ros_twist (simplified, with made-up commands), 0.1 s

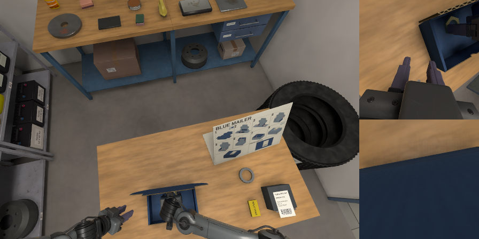R 152 40 49, 17 4 -99, 24 -97 0, 71. L 75 231 139, 26 -37 -89, -32 -91 28, 34. Base. Camera 216 6 997, 36 4 -93, 11 -99 0

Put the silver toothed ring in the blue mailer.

right_twist: {linear: {x: 0.005, y: -0.088, z: 0.185}, angular: {x: 0.00, y: 0.00, z: 0.00}}
right_gripper: {position: 0.034}
left_twist: {linear: {x: 0.000, y: 0.000, z: 0.000}, angular: {x: 0.00, y: 0.00, z: 0.00}}
left_gripper: {position: 0.034}
cmd_vel: {linear: {x: 0.000, y: 0.000}, angular: {z: 0.00}}
